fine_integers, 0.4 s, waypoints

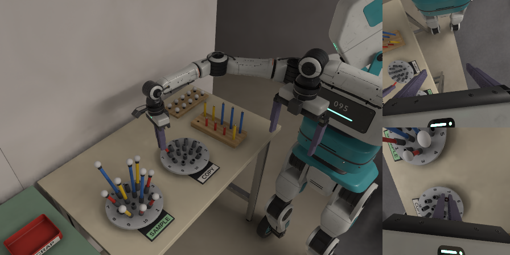R 548 -481 110, 1 13 -99, -18 -97 -13, 11. L 372 -29 356, 0 0 -100, 0 100 0, 128. Base. Camera 1049 285 988, -50 -57 -65, -75 66 0
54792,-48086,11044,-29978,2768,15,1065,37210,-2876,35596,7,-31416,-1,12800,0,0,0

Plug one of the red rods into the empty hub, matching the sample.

54779,-48117,10597,-30018,2809,42,0,37162,-2922,35641,2,-31413,7,12800,-16,-7,1
